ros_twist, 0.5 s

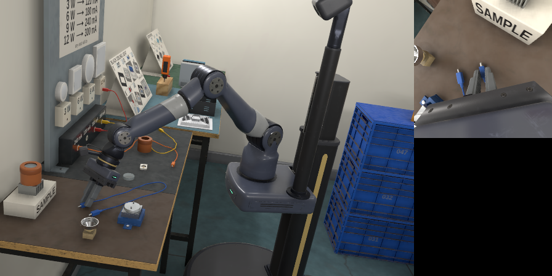R 689 313 16, 39 31 -87, 63 -78 0, 12. Base. Camera 595 1465 704, -19 -91 -36, -98 16 13

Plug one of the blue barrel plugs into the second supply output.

twist: {linear: {x: -0.007, y: -0.014, z: 0.055}, angular: {x: 0.00, y: 0.00, z: -0.02}}
gripper: {position: 0.000}
cmd_vel: {linear: {x: 0.000, y: 0.000}, angular: {z: 0.000}}
